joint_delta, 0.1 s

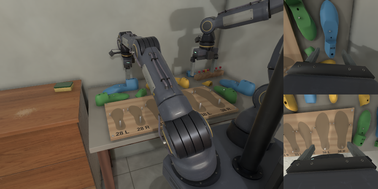R joints -21 8 -1 106 -20 73 36, 377 -167 181, 0 0 -100, -17 -99 0, 110. L joints -17 64 -20 31 -1 79 80, 704 122 119, 18 -4 -98, 94 -29 18, 75. Torso joints 404. Base. Camera -195 458 499, 79 -38 -49, -45 -89 -3

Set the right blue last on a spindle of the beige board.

L511528498477508479536500 B500500500
